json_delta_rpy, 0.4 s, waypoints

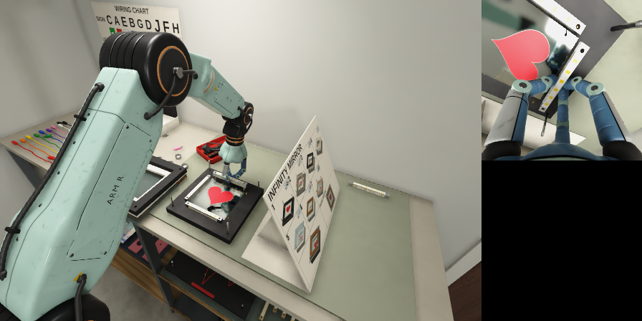R 469 -256 901, -3 8 -100, 85 -52 -7, 6, tips 0 -16 147, 6 6 145, -6 6 144. Base. Camera -139 -235 1445, 79 -7 -61, -7 -100 3

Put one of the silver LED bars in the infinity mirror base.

{"arm": {"position": {"x": 0.5, "y": 1.0, "z": -8.0}, "rotation": {"roll": 0.6, "pitch": 0.7, "yaw": -0.5}, "grip": 0.00, "thumb": {"thumb_x": 0.0, "thumb_y": 17.2, "thumb_z": -8.9}, "index": {"index_x": -14.5, "index_y": -11.8, "index_z": -11.0}, "middle": {"middle_x": 13.5, "middle_y": -10.7, "middle_z": -10.0}}, "base": {"forward": -0.1, "left": 0.0, "turn_left": 0.0}}
